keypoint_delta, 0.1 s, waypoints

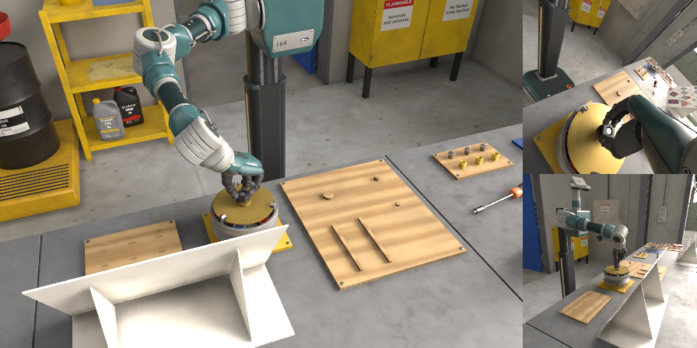R -65 682 807, -1 100 1, 78 0 63, 17, tips 17 30 124, 24 60 125, 5 64 125, -10 43 56, -22 41 51. Base. Camera 1670, -2 62 79, 100 3 0

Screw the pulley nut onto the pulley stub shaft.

R502501501494499504510499494t500499500i501501500m500501500r500500500l500500500 B499500500
